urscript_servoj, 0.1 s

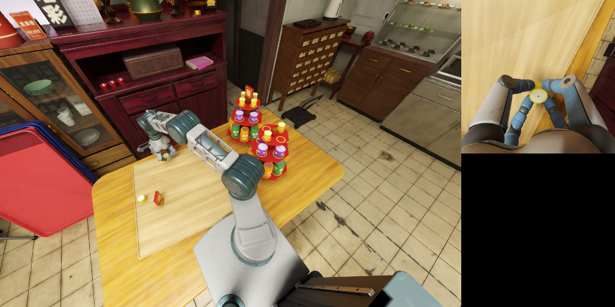R joints 18 -42 64 53 0 62 55, 697 161 810, 0 0 -100, 86 -52 0, 27, tips 0 -22 157, 22 0 157, 0 25 157, -24 0 157. Torso joints 579. Base. Camera 6 125 1545, 54 -32 -78, -51 -86 0
servoj([0.3147, -0.7299, 1.1174, 0.9337, -0.0022, 1.0862, 0.9610])
rq_move(212)
set_thumb([0.000, -0.022, 0.157])
set_index([0.022, 0.000, 0.157])
set_middle([0.000, 0.025, 0.157])
set_ring([-0.024, 0.000, 0.157])
set_torso([0.579])
set_base([0.000, 0.000, 0.0000])

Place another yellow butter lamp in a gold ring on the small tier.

servoj([0.4225, -0.8221, 0.9817, 1.0688, -0.0049, 1.0886, 0.9484])
rq_move(235)
set_thumb([0.000, -0.015, 0.154])
set_index([0.011, 0.000, 0.152])
set_middle([0.000, 0.013, 0.152])
set_ring([-0.013, 0.000, 0.152])
set_base([0.000, 0.000, -0.0003])
